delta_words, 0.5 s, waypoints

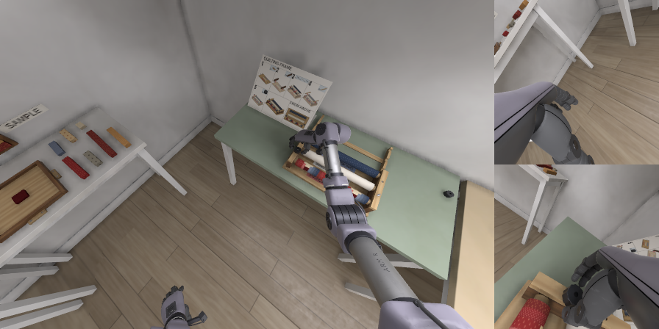R 253 693 459, -1 100 0, -77 -1 64, 42, tips 15 18 124, 23 76 126, 5 76 125, -11 40 66, -27 38 60. L -250 844 -181, -1 97 -26, 58 -20 -79, 96, tips 15 12 123, 26 -105 124, 5 -106 125, -16 -106 122, -40 -102 103. Base. Camera 1597, 0 88 47, 100 0 0

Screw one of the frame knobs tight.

R right 0 tipaway 0 close 10t500505500i499494500m500495500r500500500l500500500 L right 0 B500500500
